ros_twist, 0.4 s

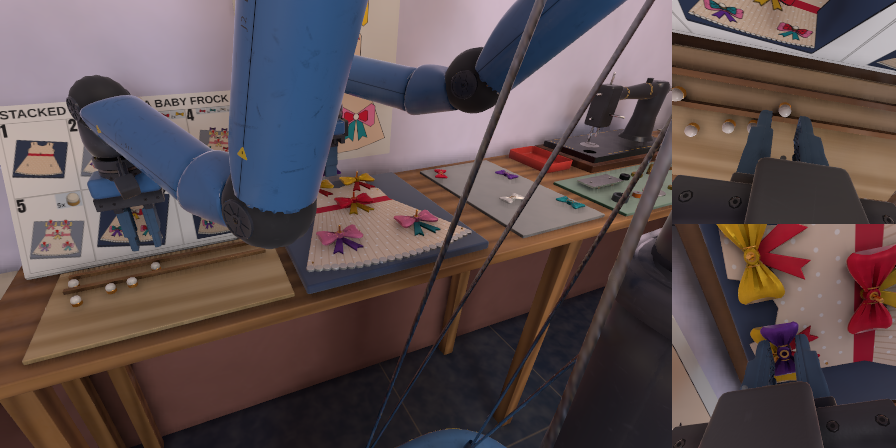R 581 33 69, 0 0 -100, -100 3 0, 23. L 423 431 61, 0 -1 -100, -4 -100 1, 24. Base. Camera -182 334 389, 80 -33 -50, -39 -92 -1

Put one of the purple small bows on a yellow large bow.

right_twist: {linear: {x: 0.007, y: 0.014, z: -0.004}, angular: {x: 0.00, y: 0.00, z: 0.00}}
right_gripper: {position: 0.000}
left_twist: {linear: {x: 0.000, y: 0.000, z: 0.000}, angular: {x: 0.00, y: 0.00, z: 0.00}}
left_gripper: {position: 0.024}
cmd_vel: {linear: {x: 0.000, y: 0.000}, angular: {z: 0.000}}
